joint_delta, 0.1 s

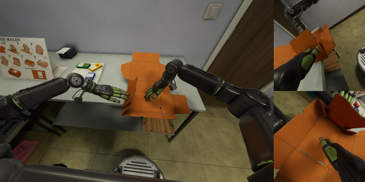R joints 74 29 -78 84 83 -81 -34, 496 -109 854, -1 -40 -92, 4 92 -40, 30, tips 56 104 74, 27 143 96, 5 153 102, -18 144 97, -40 124 84. L joints 58 66 -69 110 102 -52 -42, 420 198 863, 2 -9 -100, -28 96 -9, 31, tips 55 -104 74, 27 -143 97, 2 -157 97, -18 -145 97, -39 -120 88. Torso joints 384. Base. Head 6 49. Camera 100 9 1350, 66 7 -75, 10 -99 0

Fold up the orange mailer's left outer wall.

R502485483490491482505496t500501500i501500500m503493507r500500500l500500500 L467564510527525531477500i499500499m503500500r500499500l499497496 B500500500
